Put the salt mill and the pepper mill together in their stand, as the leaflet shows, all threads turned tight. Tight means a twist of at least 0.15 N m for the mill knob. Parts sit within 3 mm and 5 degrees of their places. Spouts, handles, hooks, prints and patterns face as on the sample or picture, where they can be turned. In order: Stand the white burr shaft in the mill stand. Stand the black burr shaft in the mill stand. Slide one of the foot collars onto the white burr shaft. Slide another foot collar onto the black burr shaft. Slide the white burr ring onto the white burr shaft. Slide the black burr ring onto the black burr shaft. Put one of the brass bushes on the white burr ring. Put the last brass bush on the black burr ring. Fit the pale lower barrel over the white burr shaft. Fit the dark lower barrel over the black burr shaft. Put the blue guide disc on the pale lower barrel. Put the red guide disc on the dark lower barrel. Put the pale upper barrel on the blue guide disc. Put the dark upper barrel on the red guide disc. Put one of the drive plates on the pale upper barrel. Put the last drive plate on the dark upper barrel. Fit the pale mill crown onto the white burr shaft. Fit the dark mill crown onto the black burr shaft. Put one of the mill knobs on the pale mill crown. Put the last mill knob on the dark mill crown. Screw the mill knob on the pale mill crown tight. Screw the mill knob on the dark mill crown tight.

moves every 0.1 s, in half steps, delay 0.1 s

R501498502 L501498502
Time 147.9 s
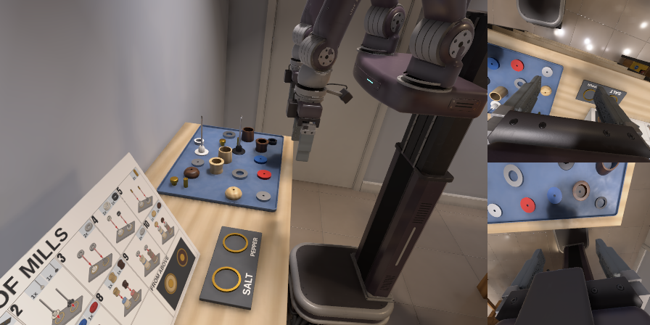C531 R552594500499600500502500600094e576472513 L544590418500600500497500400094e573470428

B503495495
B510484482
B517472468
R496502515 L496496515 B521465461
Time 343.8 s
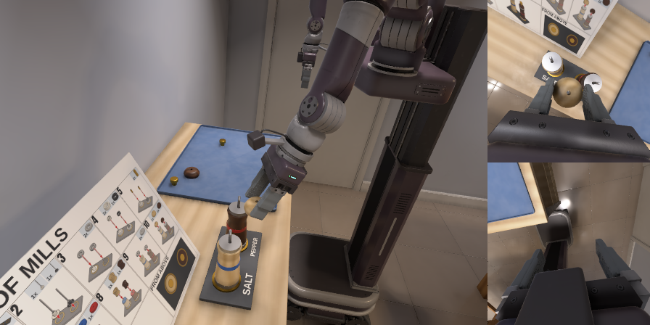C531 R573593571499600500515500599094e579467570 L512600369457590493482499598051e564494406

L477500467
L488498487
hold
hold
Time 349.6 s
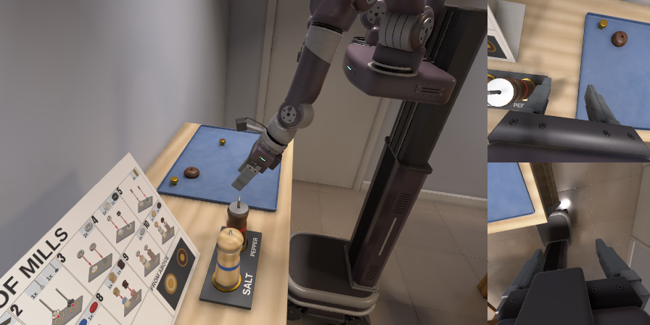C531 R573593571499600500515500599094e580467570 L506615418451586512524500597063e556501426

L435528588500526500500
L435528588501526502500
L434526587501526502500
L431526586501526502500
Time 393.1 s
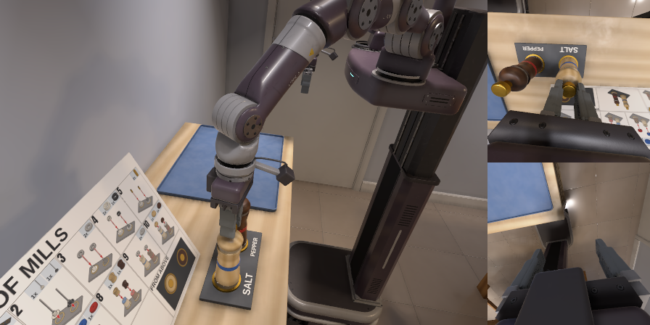C531 R570593554499600500515500599094e577467553 L504605360500600500459500409024e548508396

L501502502500610500500
L501502502500612500500
L504502502498612501500
L504502502498612501500
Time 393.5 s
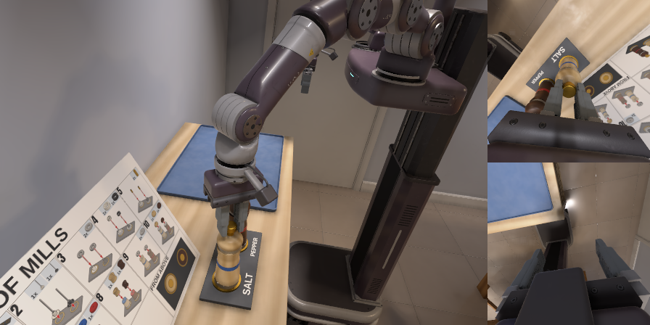C531 R570593554499600500515500599094e577467553 L504605360500600500402500478024e548508397

Re502500499 L503502500500610500500e498498497
L501502502500610500500
L503502500500574500500
L503502500500532500500
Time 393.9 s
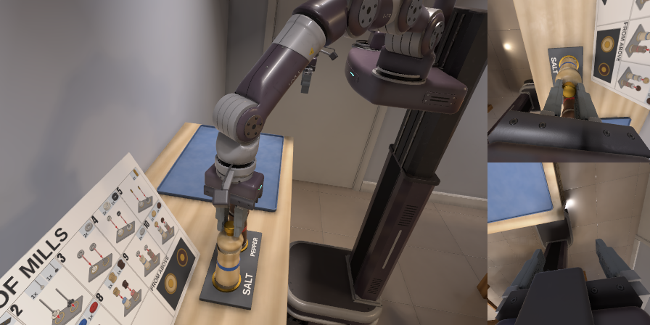C531 R570593554499600500515500599094e577467553 L504605360500600500416500554024e547507396

hold
hold
L503498500500500500500
hold
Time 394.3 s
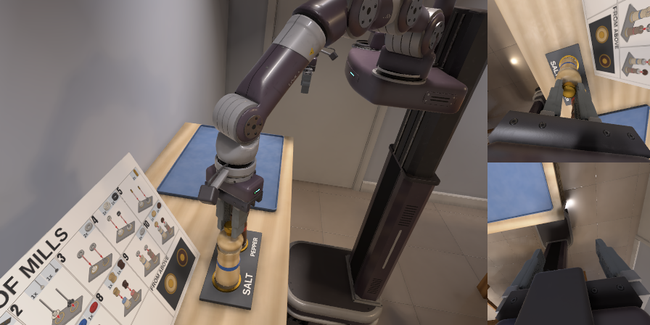C531 R570593554499600500515500599094e577467553 L504605360500600500420499560024e547507396

hold
hold
L501498502500500500510
L501498502500500500509
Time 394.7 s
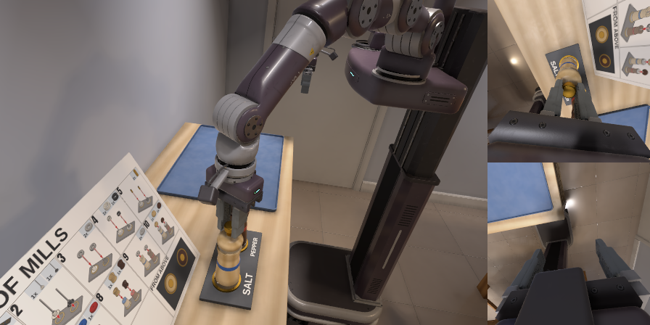C531 R570593554499600500515500599094e577467553 L504605360500600501420499560029e547508396

hold
L504498502498470501500
L504498502498424501500
L502498503500398500500
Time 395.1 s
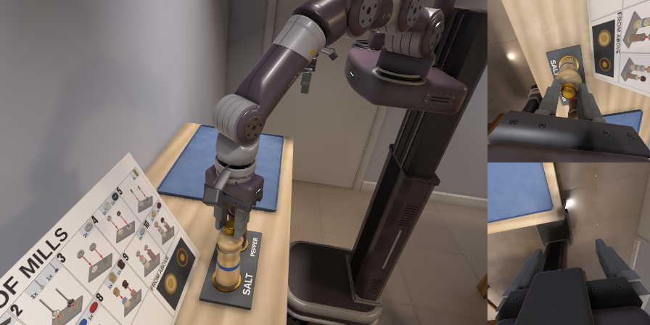C531 R570593554499600500515500599094e577467553 L504605360499600500411499546033e547507396

L502496503500390500500
L503496500500390500500
L503496500500388500500
L501498502500390500500
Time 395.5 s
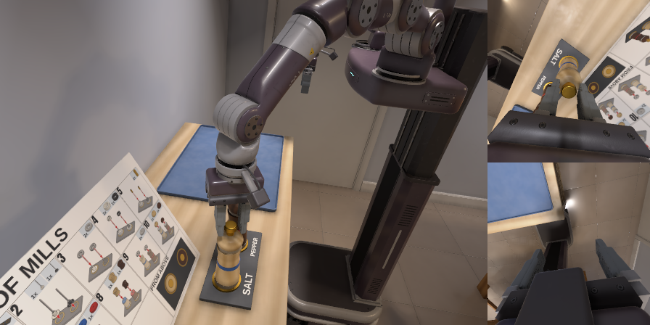C531 R570593554499600500515500599094e577467553 L504605360500600500410500456033e547507396

L502498503500388500500
L504498502500390500500
L503496500500388500500
L501496502500388500500
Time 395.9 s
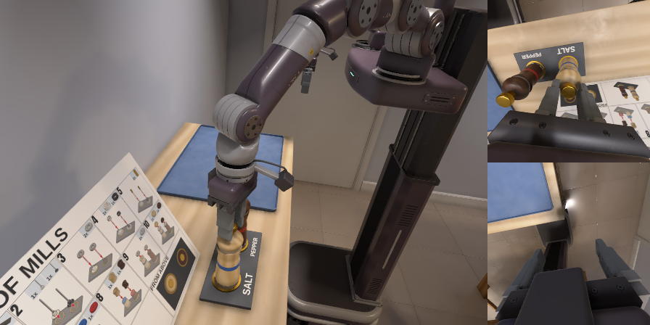C531 R570593554499600500515500599094e577467553 L504605360500600500472500404033e547507396

L502498503500390500500
L502498503500390500500
L503496500500390500500
L503496500500388500500
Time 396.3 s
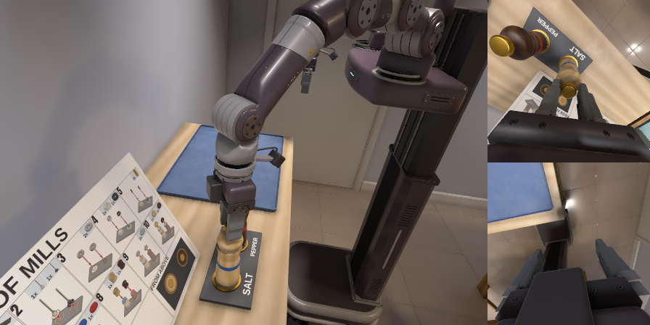C531 R570593554499600500515500599094e577467553 L504605360500600500552500415033e547508396

L504498502500388500500
L502498503500388500500
L502498503500388500500
L502498503500388500500
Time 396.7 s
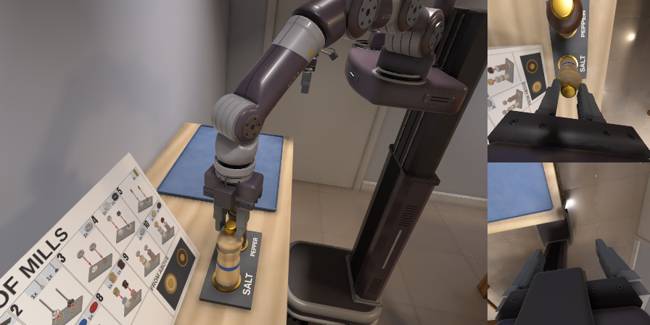C531 R570593554499600500515500599094e577467553 L504605360501600501596500471033e547508396

L503498500500388500500
L503496500498388501500
L501496502498390501500
L502496503500388500500
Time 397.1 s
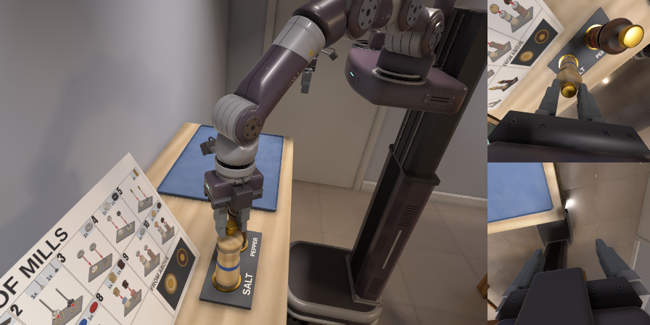C531 R570593554499600500515500599094e577467553 L504605360500600501579499561033e547508396

L502498503500390500500
L501498502498390501500
L501496502498390501500
L503496500500388500500
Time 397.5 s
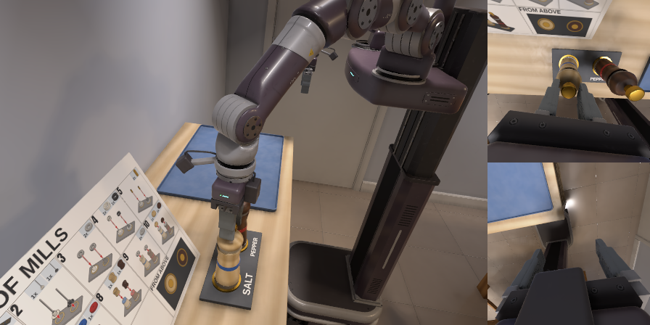C531 R570593554499600500515500599094e577467553 L504605360500600501508499600033e547508396

L503498500500390500500
L504498502500420500500
L502496503498464501500
hold
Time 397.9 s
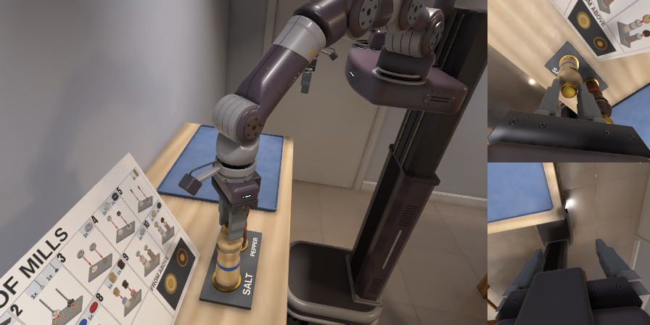C531 R570593554499600500515500599094e577467553 L504605360500600500453499588033e548507396

L501498502500500500500
hold
hold
L504498502500500500467
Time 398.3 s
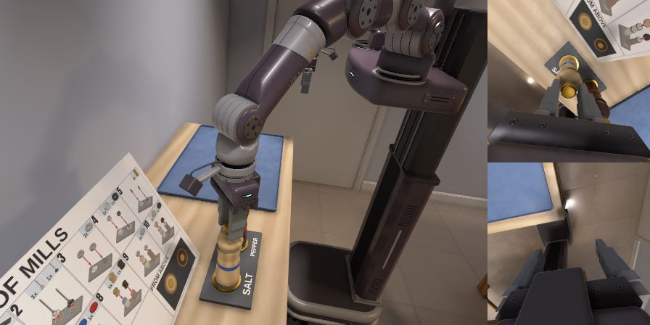C531 R570593554499600500515500599094e577467553 L504605360500600501452499588033e548508396

hold
hold
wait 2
L503498500500528500500
L503498500500574500500
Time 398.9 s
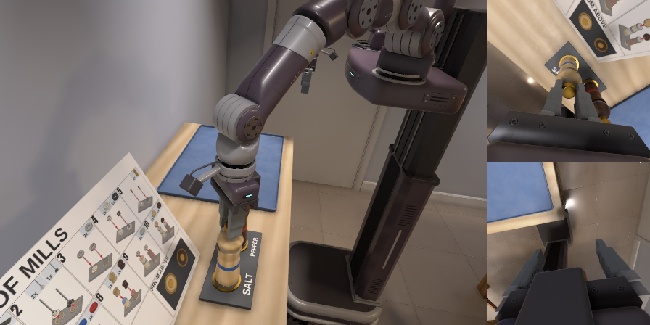C531 R570593554499600500515500599094e577467553 L504605360500600501454499589024e548508396

L504500502500604500500
L502500503500608500500
L501500502500610500500
L503500500500612500500
